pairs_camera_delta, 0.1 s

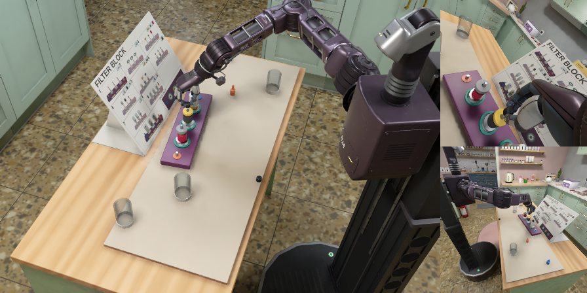R -102 -138 1522, -4 68 73, -98 10 -15, 9, tips 12 28 104, 20 50 105, 6 49 104, -9 36 47, -18 35 42. Base. Camera 1168, 4 -68 -74

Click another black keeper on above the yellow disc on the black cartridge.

position x=-2 y=-2 z=+3 rotation rx=+0.2 ry=+0.0 rz=+0.1 grip=-9 thumb thumb_x=+2 thumb_y=+10 thumb_z=-3 index index_x=-1 index_y=-6 index_z=-2 middle middle_x=-1 middle_y=-4 middle_z=-1 ring ring_x=+0 ring_y=+0 ring_z=+0 little little_x=+0 little_y=+0 little_z=+0 | base forward=+0 left=+0 turn_left=+0.0
